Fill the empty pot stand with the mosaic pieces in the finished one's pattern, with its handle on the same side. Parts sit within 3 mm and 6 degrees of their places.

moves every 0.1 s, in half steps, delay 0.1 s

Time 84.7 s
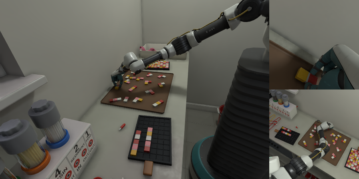C532 R463621462497600502408497540008t515529624i516561625m507543569r491540561l479540555e567559463

R523468462498498499500m500500497r500501497l500501498
R534476441498496499500
R543480418499496502500m500500497l500501498
R550482404499496502500m500501498r499501499
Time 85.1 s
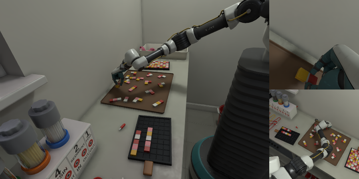C532 R466616455497600501408497538008t515529624i516561625m507544565r491540558l479540552e568555469

R552482401500494500500
R552484399
R550484400498494499500m500501499r500502499l500501500
R550486400498494499500
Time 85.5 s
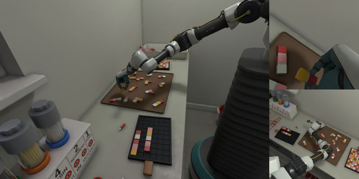C532 R477612434496600501406496535009t515529624i516561625m507545563r490541557l479541551e572560468

R551488398498494499500
R551490398500496500500
R551492398500496500500
R552494399500494500500
